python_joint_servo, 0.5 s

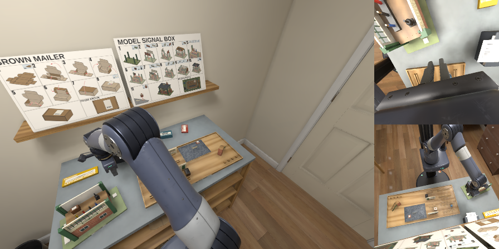R joints -25 45 71 0 64 -72, 537 222 149, 0 1 -100, 99 12 0, 16. Torso joints 516. Base. Camera 16 111 755, 68 -39 -62, -50 -87 0
arm.servo_j([-0.432, 0.789, 1.241, 0.008, 1.112, -1.264])
arm.gripper.move(0.016)
torso.move(0.516)
base.move(0.000, 0.000, 0.000)

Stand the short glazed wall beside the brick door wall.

arm.servo_j([-0.190, 0.799, 1.309, 0.004, 1.038, -1.435])
